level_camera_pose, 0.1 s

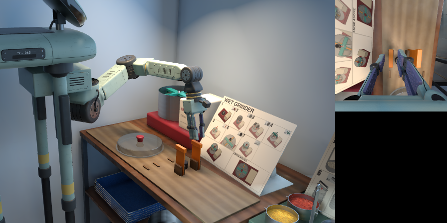R 147 551 1331, 15 97 -21, -80 0 -60, 32. Base. Camera 1479, 1 33 95, 100 -4 0
R537638583515597479420500440032 B500500500

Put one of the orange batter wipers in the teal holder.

R537643583
